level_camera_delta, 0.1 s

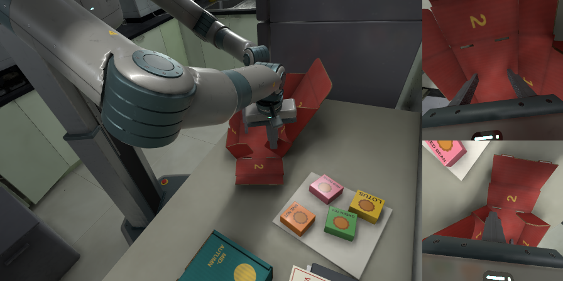R 107 520 551, 9 98 18, -99 7 14, 0. L 81 568 692, -5 97 -26, 98 0 -19, 80. Base. Camera 585, -12 65 76, 98 18 0

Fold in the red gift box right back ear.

R521511534484502485500 L496518504501500500500 B500500500
